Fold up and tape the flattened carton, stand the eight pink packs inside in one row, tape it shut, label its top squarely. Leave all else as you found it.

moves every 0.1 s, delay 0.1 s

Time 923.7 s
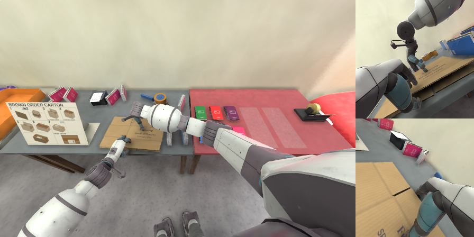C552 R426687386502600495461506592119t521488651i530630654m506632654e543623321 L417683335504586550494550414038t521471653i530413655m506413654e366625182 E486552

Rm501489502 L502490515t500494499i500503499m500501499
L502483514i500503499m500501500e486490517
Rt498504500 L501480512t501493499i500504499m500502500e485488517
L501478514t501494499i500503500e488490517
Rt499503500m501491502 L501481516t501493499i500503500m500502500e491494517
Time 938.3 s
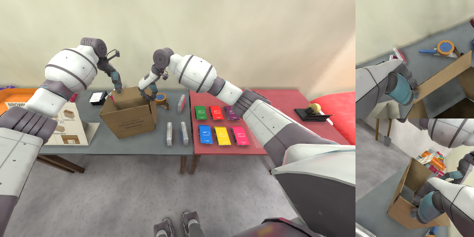C552 R458625383508600502401508487000t522548653i530567654m506566654e576594339 L403624402514584447520445419000t522451652i529432653m506432653e379579298 E486552

R502500501499474499500 L483500495
R502500501500475500500 L484500493
R502500501500475499500 L485500491
R502499501500474499500e480487508 L486499489500500500500
R502499502500474499500 L486499488
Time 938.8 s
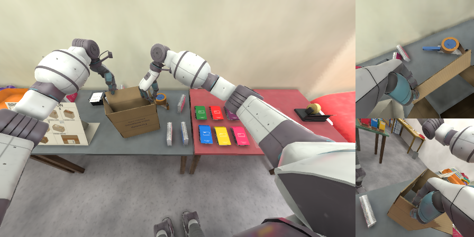C552 R459625384506600505417508444000t522548653i530567654m506565654e567591342 L395624399514584447520445419000t522451652i529432653m506432653e374578295 E486552

R502500502500474499500 L487499487
R501501501499474499500 L489501486
R501500502500474499500t500520492i499485494 L490500485
R501499502500475499500e480483508 L491500484
R501499502500478499500e486476509 L493499486t500483493
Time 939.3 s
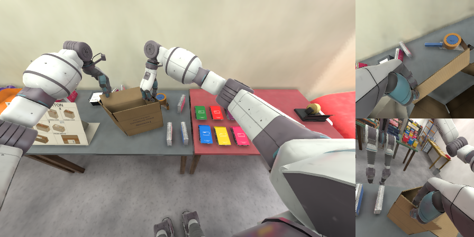C552 R460626385503600507452508413000t523548653i530568655m506565653e556585345 L389624393514584448521446419000t523451652i529432653m506432653e368580288 E486552

R501499501500496499500 L499499497
R500500499500515499500 L505499509
R501502498500525499500e522508497 L510501516
R501501499500528500500 L512500517
R500499499500528500500 L512498516
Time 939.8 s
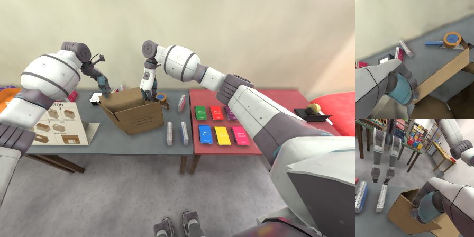C552 R460626385504600508451509413000t523548653i530568655m506565653e558581347 L389625393514584447521445419000t522451652i529433653m506432653e369580288 E486552

R498499497500528500500e522514491 L511499513
R498499497500528500500 L513499512
R498500497500528501500 L514499511
R499502498500527501500 L516501510
R499504499499524501500 L515504508
